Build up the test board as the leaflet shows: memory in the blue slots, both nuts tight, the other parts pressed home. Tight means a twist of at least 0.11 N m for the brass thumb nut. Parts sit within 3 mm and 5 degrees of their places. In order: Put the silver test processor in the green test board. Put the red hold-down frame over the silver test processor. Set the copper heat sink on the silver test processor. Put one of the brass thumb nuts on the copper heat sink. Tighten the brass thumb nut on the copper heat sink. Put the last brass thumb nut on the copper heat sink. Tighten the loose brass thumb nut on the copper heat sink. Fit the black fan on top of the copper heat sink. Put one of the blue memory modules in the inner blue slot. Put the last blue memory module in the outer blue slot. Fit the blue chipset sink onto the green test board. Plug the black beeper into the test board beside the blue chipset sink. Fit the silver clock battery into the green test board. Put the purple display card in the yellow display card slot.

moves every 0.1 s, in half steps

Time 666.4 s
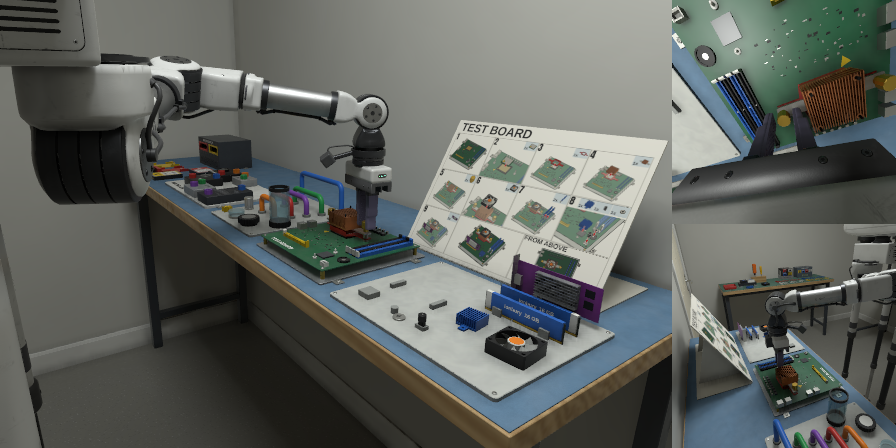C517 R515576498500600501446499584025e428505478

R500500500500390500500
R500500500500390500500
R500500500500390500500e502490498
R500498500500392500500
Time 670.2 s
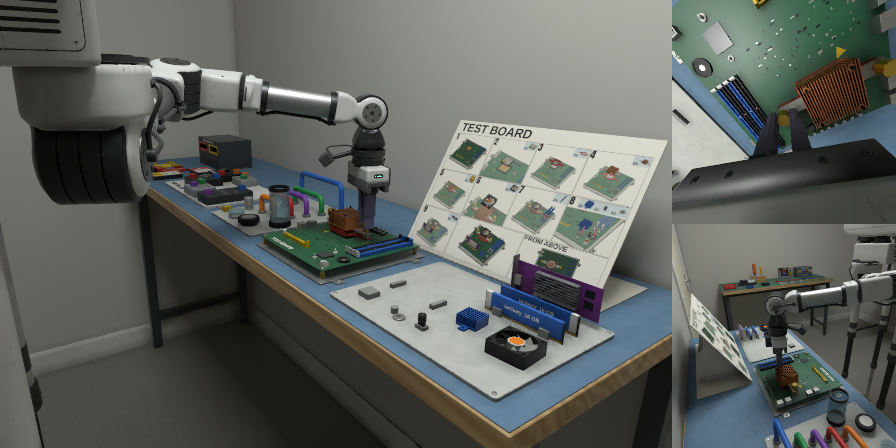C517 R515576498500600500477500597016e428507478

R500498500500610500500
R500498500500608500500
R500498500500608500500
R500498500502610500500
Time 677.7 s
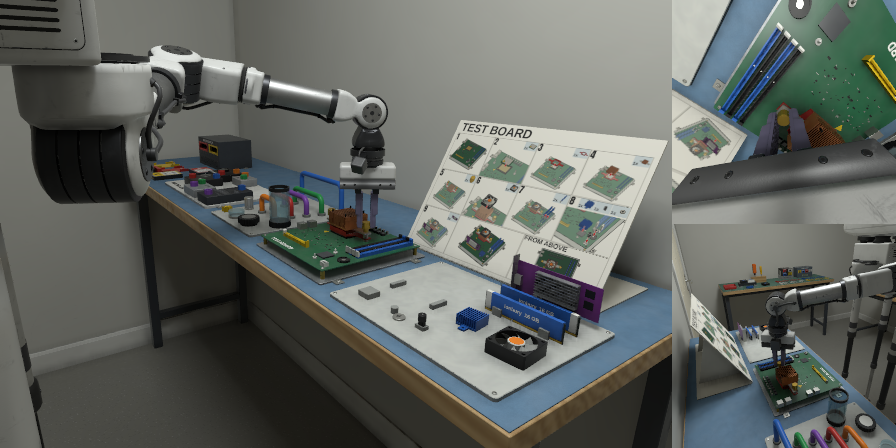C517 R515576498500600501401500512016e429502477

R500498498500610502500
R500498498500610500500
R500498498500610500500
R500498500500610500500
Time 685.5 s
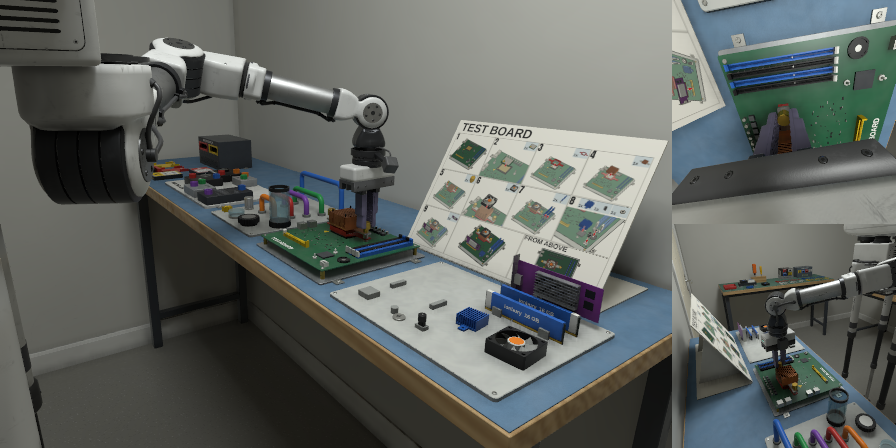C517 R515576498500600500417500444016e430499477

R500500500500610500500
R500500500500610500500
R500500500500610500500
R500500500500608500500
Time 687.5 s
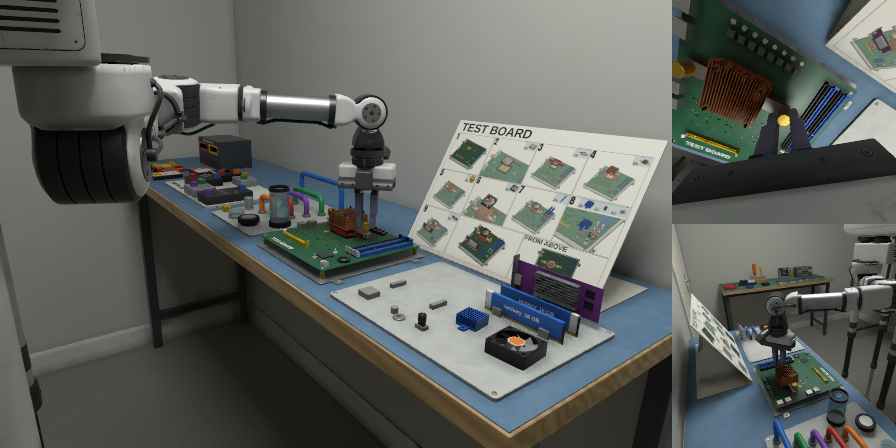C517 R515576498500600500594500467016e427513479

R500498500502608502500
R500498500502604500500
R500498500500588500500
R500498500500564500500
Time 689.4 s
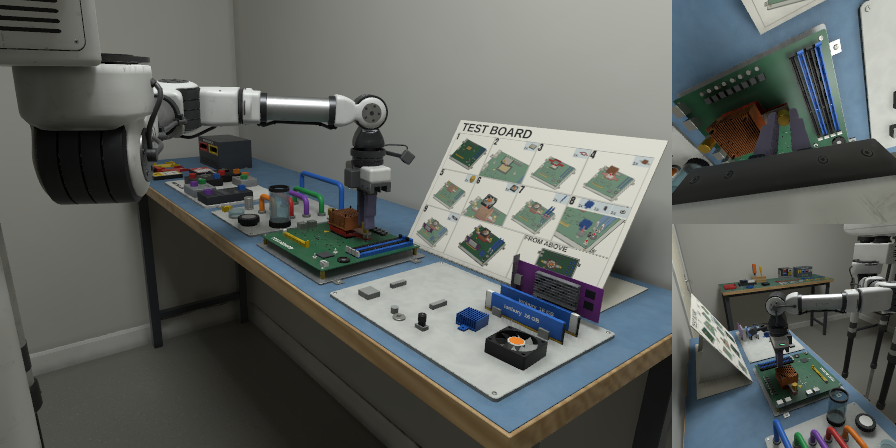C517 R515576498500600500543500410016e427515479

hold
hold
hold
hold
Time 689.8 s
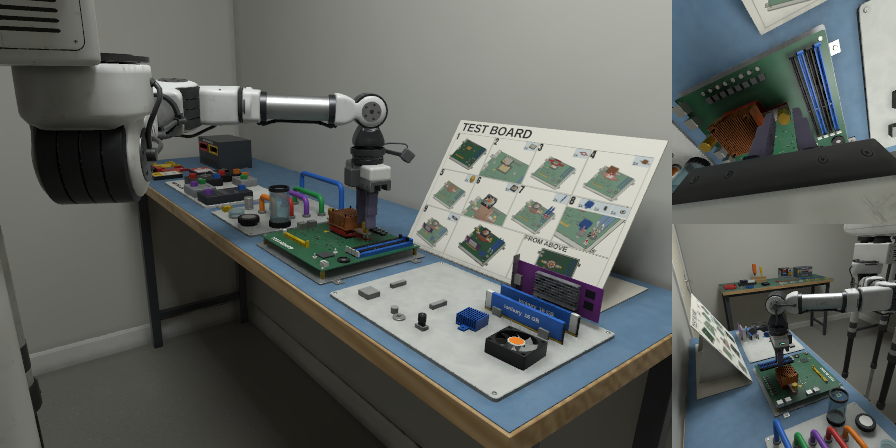C517 R515575498500600501543500410025e427515479

R500502500500484500500
R500500500500456500500
R500500500500426500500
R500500500500404500500
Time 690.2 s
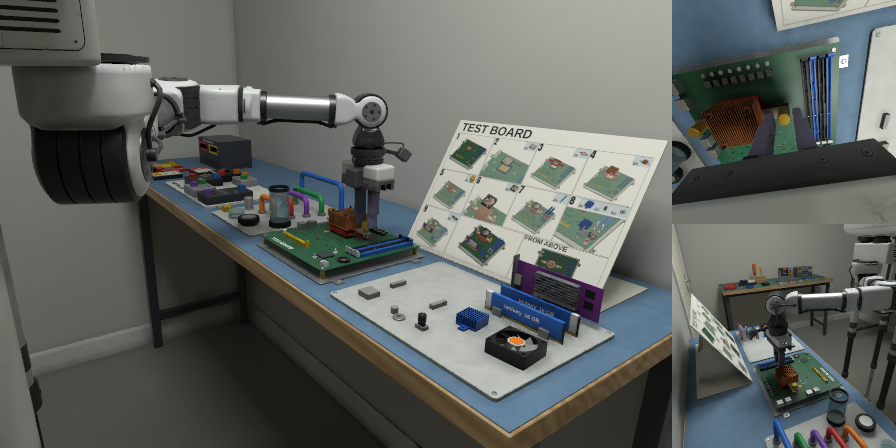C517 R515575498500600501562500421025e427514479

R500500500500392500500
R500500500500388500500e500500500
R500500500500388500500
R500500500500388498500
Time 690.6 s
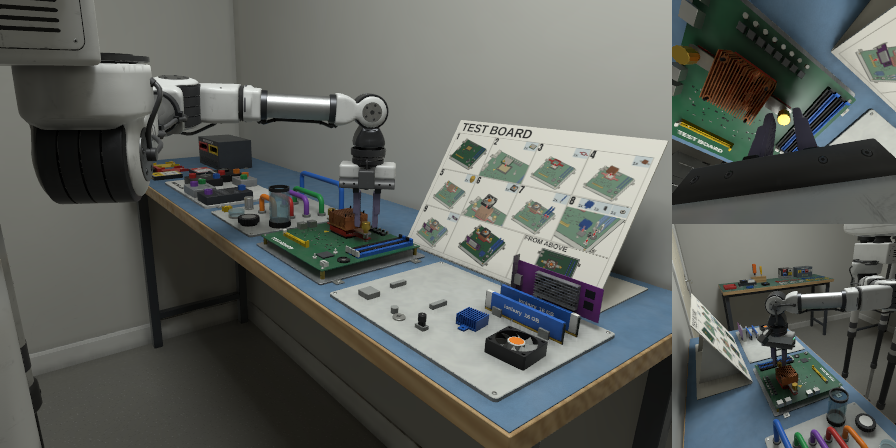C517 R515575498500600501599500489025e427513479

R500500500500388498500
R500500498500388500500
R500500500498388500500
R500500500500388498500
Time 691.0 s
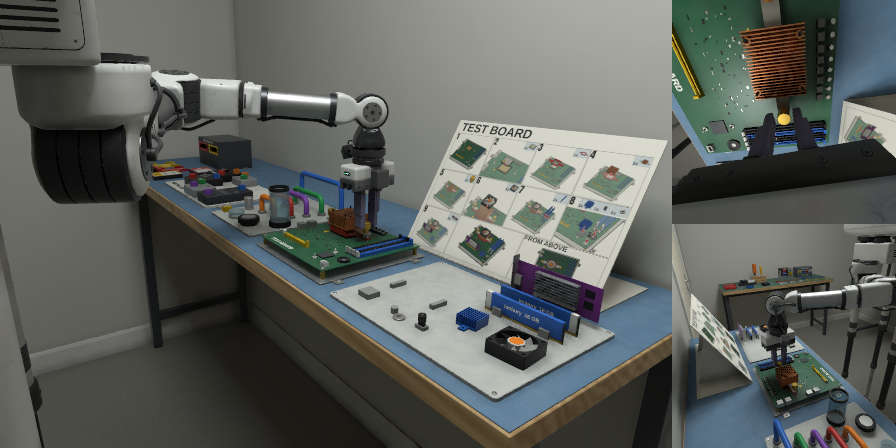C517 R515575498500600501568500574025e428511479

R500500500500388500500
R500500500500388500500
R500500500500388500500
R500500500500388498500
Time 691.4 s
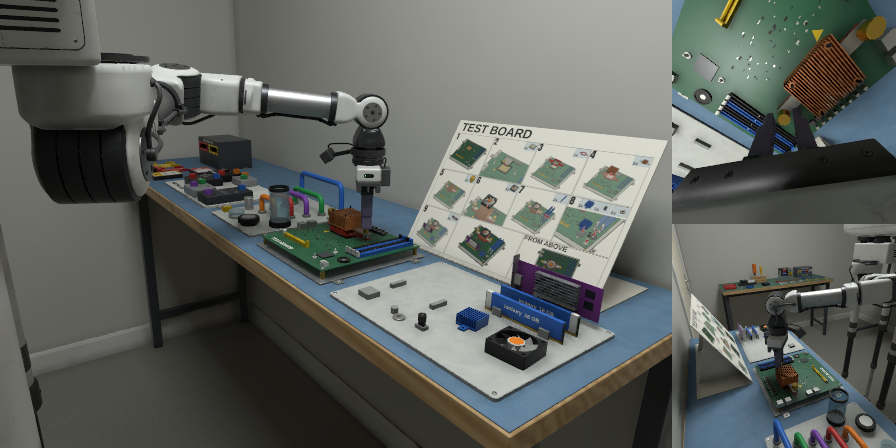C517 R515576498500600501491499600025e428508479

R500500500500386498500
R500500500500386500500
R500500500500388500500
R500500500500388500500
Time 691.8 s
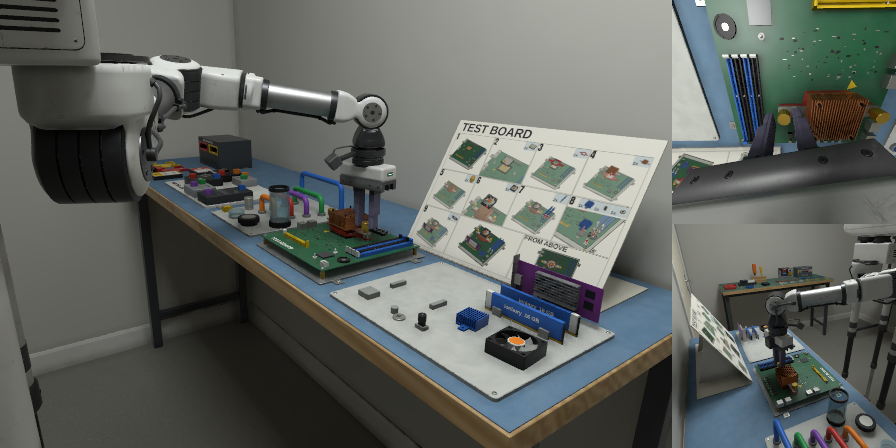C517 R515576498500600501420500560025e428505478

R500498500500388500500
R500500500500388500500
R500500500500396500500
R500500500500412498500
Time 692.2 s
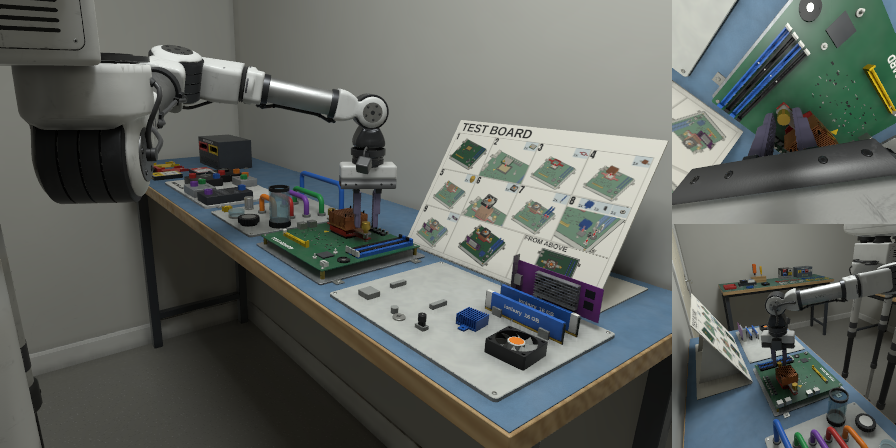C517 R515575498500600501401500483025e429501477

R500500500500440500500
R500500500500472500500
hold
hold
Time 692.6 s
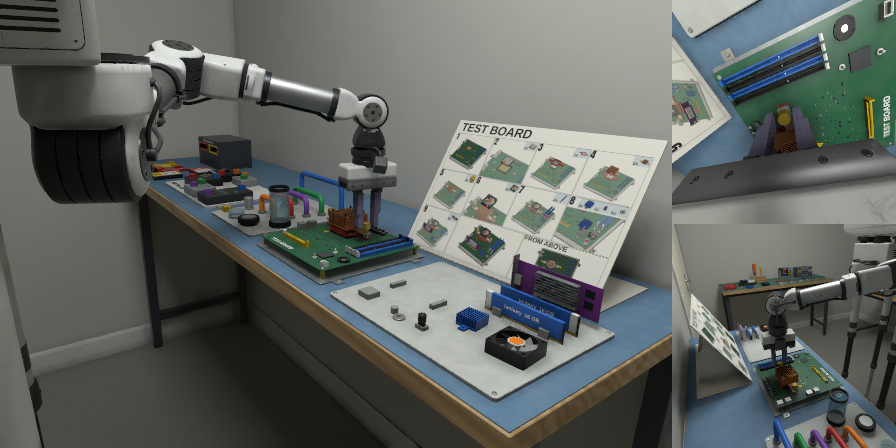C517 R515575498500600501410501457025e429499477

hold
hold
hold
R498502500
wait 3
R502500500500500500475
hold
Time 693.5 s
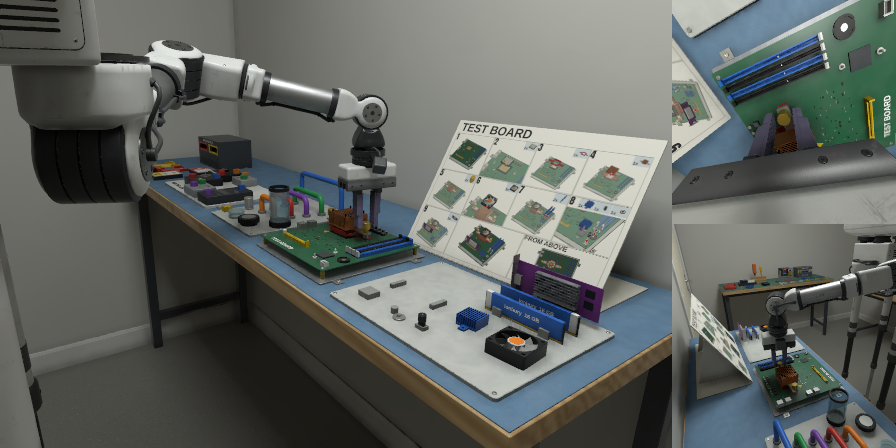C517 R515576498500600501410501457025e429500477

hold
hold
hold
R500500500
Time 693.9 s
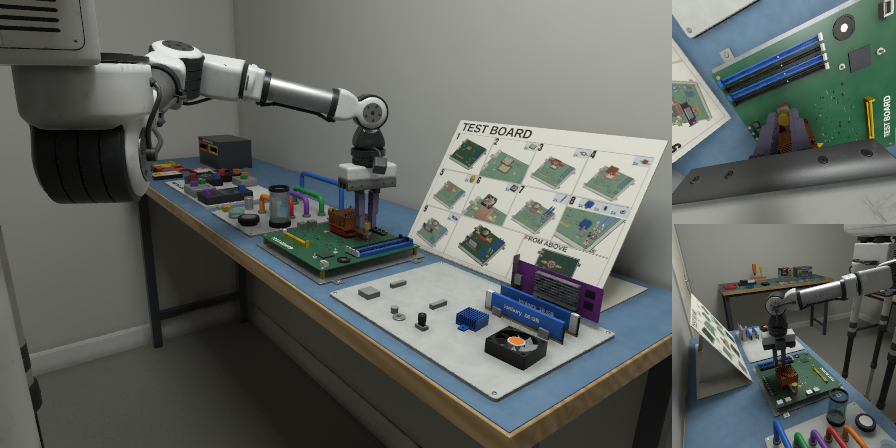C517 R515576498500600501410500457016e429500477

R500500500500512500500
R500500500500534500500
R500500500500560500500
R500500500500586500500
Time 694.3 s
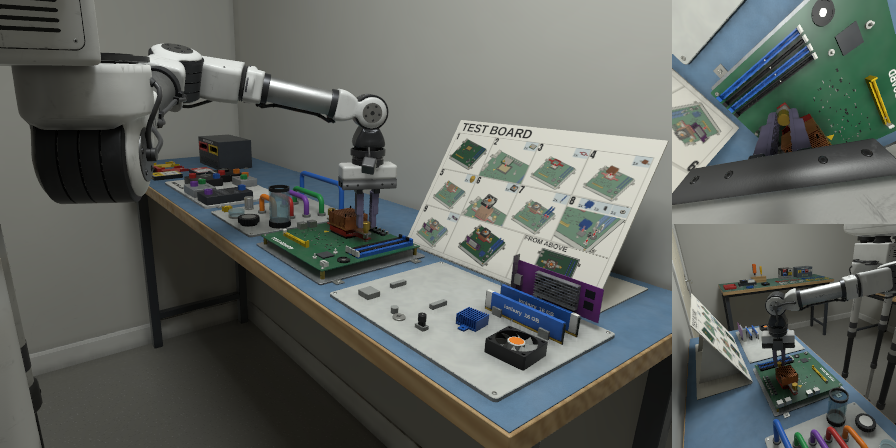C517 R515576498500600501401500488016e429501477

R500500500500602500500
R500500500500608500500
R500500500500608500500
R500500500500608500500
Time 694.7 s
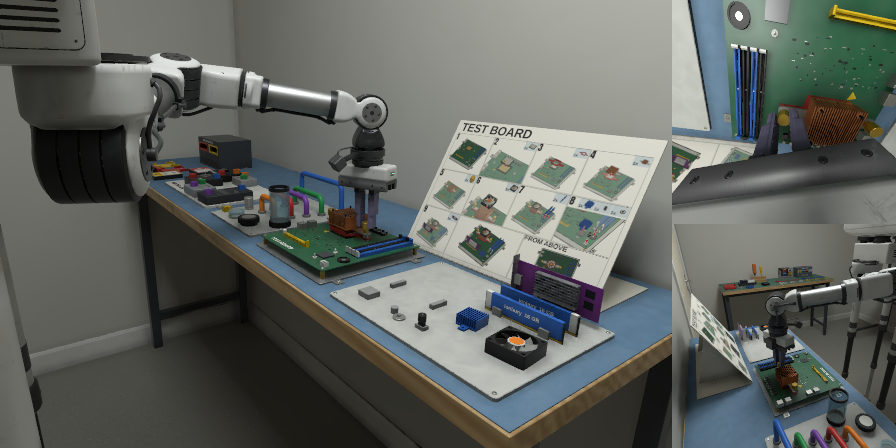C517 R515576498500600500422500563016e428504478

R500500500500608500500
R500500500502610500500
R500500500502610500500
R500500500500608502500
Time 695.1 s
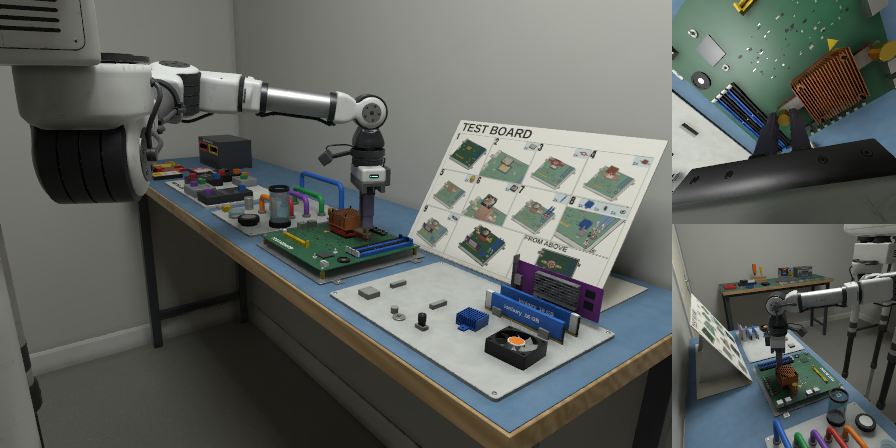C517 R515576498500600500492500600016e428507478

R500500500500608502500
R500498500502608500500
R500498500502596500500
R500498500500576500500
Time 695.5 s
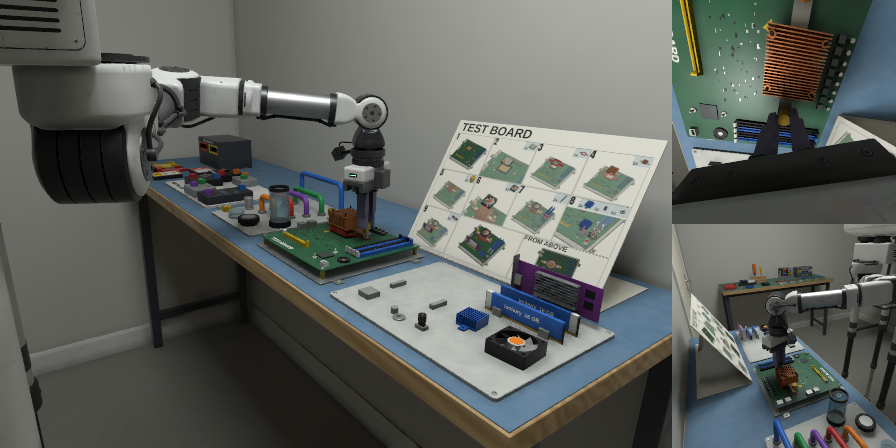C517 R515576498500600501560500580016e427510479

R500498500500550500500
hold
R500498500500506500500
hold
hold
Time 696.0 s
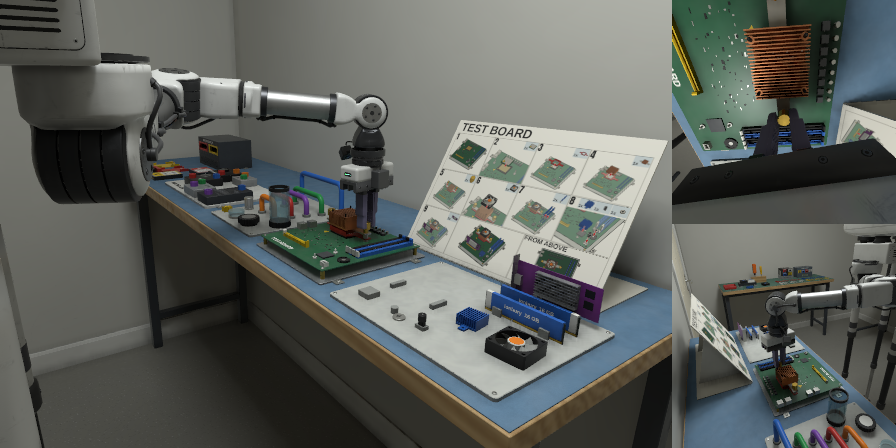C517 R515576498500600500572500570016e427510479

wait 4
R500496500500502500540
R500496500500500500540
R500496500500500500540
R500498500500500500540
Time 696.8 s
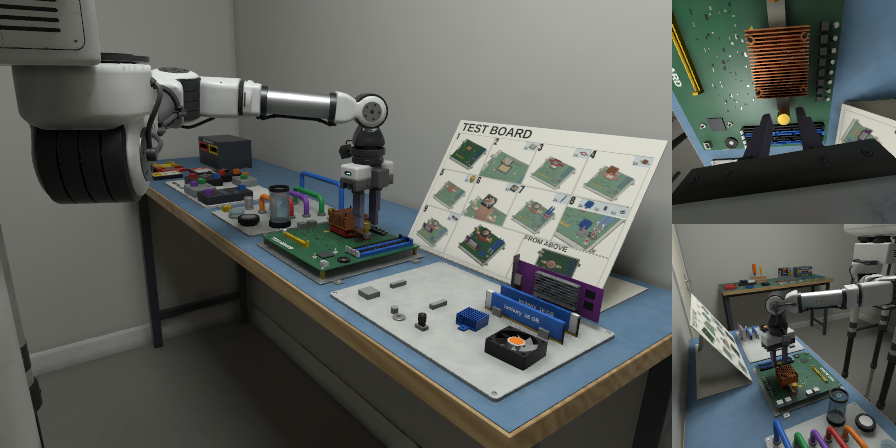C517 R515575498500600500572499570040e427510479

R500502500500500500539
hold
hold
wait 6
R500502500
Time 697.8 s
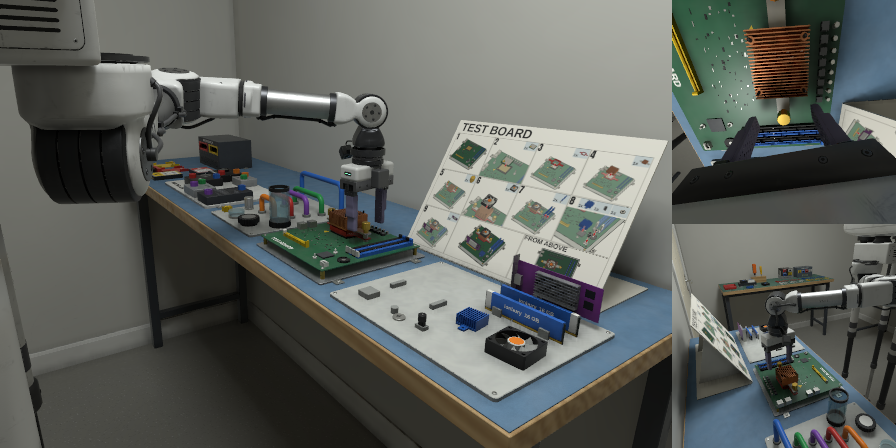C517 R515576498500600500572499570072e427510479

hold
hold
hold
R500484500
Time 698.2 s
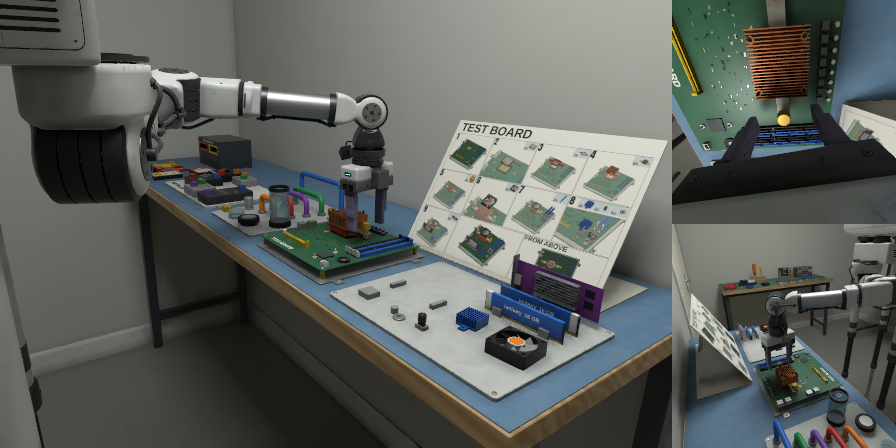C517 R515576498500600500572500570072e427510479

R503470493
R515470466
R527480437500502500500e518496500
R537488416e527498500
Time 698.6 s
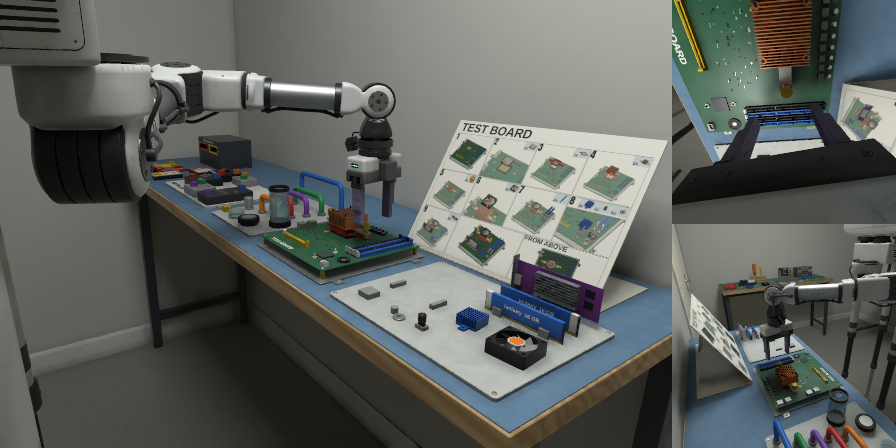C517 R519570489500600501572499569072e429508479

R543496405500502500500e535490499
R544498400500502500500e545492499
R544502399500502500500e549496498
R544504400498502500500
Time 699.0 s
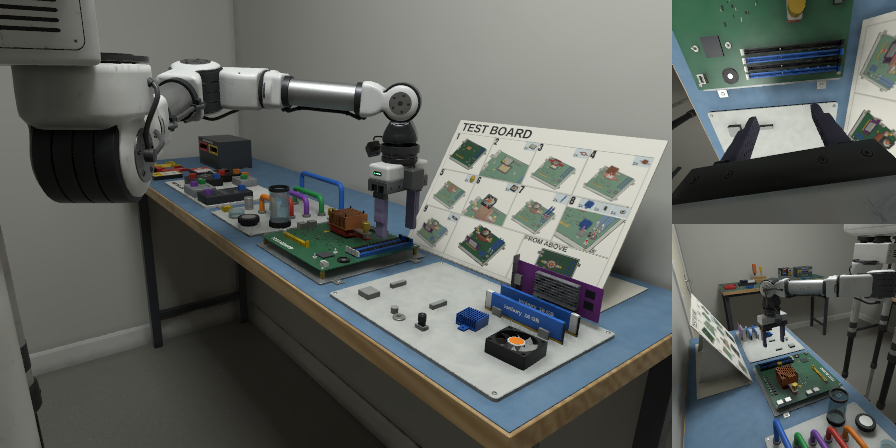C517 R529570468500600501573499568072e438506478

R544504400498502500500
R544506400500504500500
R542508401
R542508401
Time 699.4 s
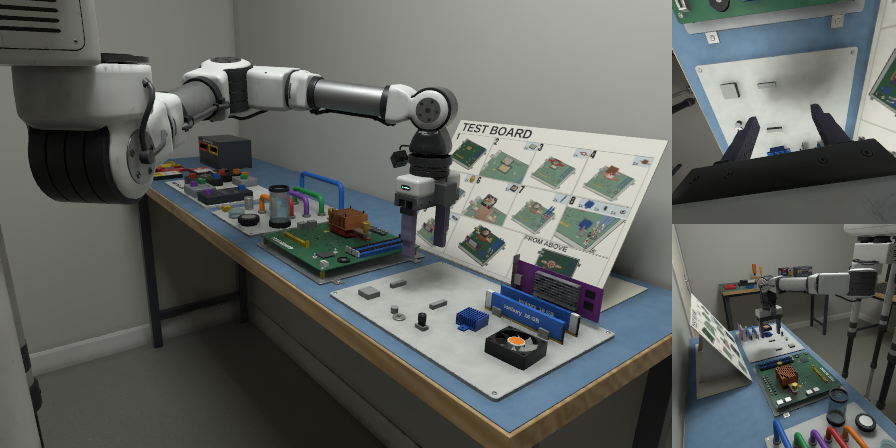C517 R538571446500600501574499567072e452506476

R544508400498502498500
R544510400
R542512403500502500500
R542512403500504500500
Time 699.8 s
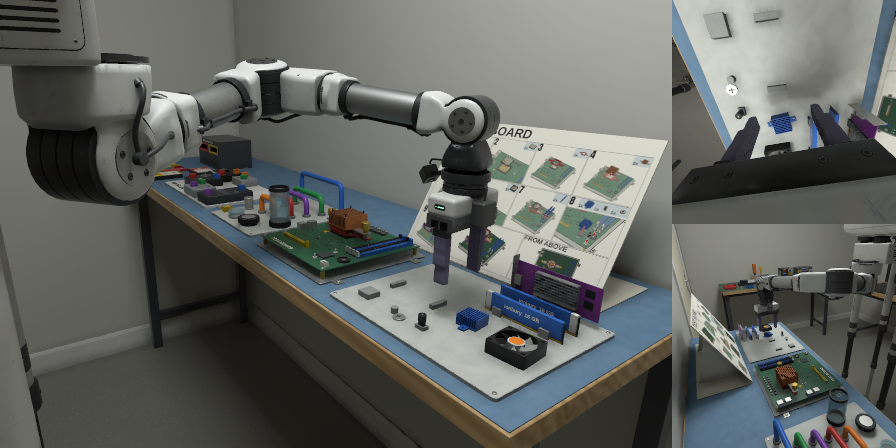C517 R548574425500600501575499566072e469506471

R544514400
R544516402
R541518405500502500500
R536520421
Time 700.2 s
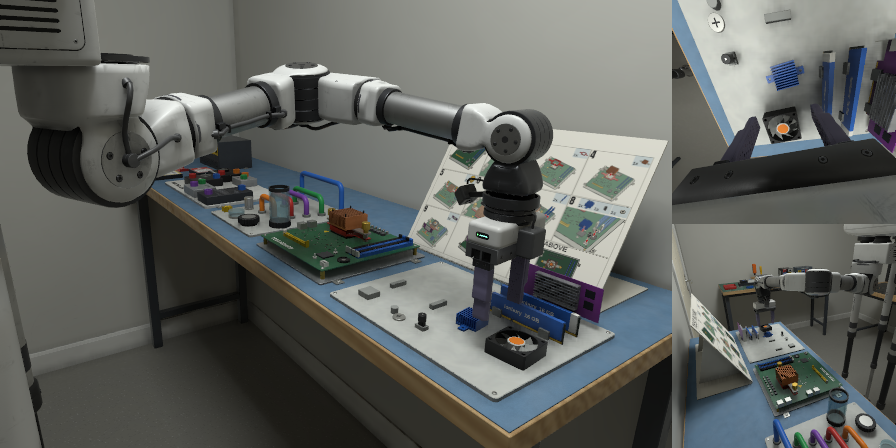C517 R556577407500600501576499565072e486508461

R528520439
R517516464
R506512482
hold
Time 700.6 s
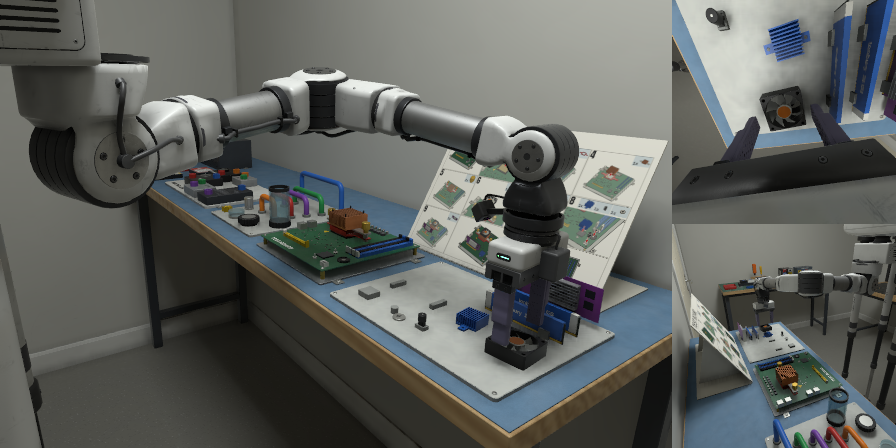C517 R561580397500600501577499564072e493510455

hold
R500500500500502500500
hold
hold
hold
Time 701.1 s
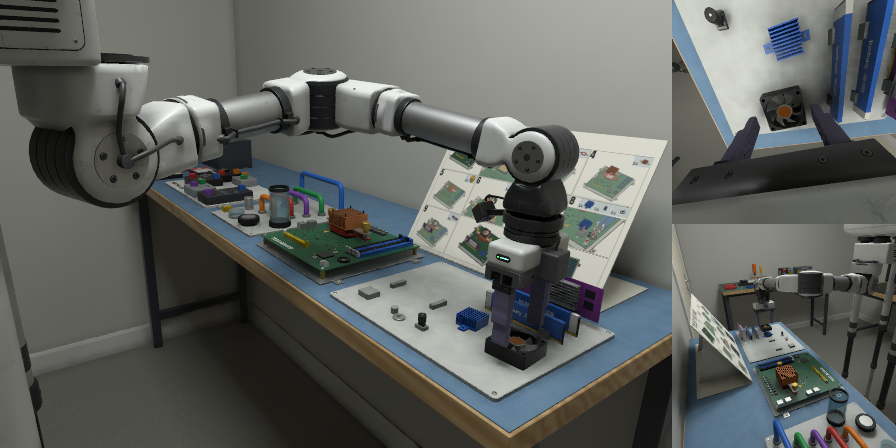C517 R561581397500600501577499564072e493510455

R500510502
R500520502500498500500
R500526502
R500526500
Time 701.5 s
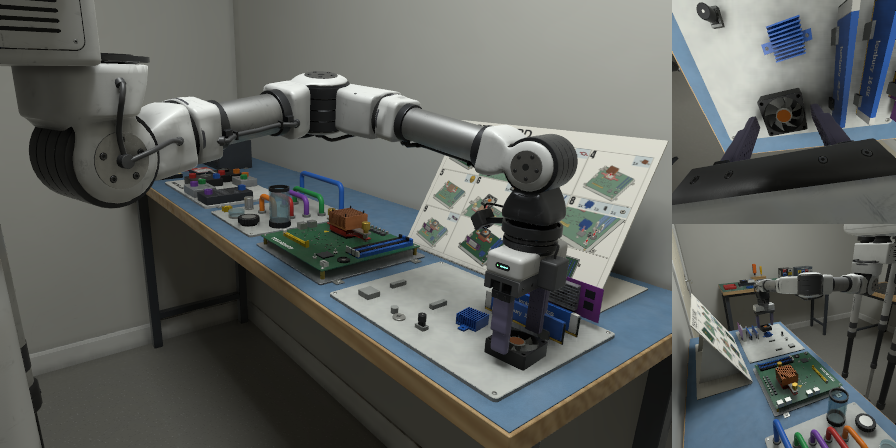C517 R561584398500600501577499564072e493512455

R500522500
R500516500
hold
hold
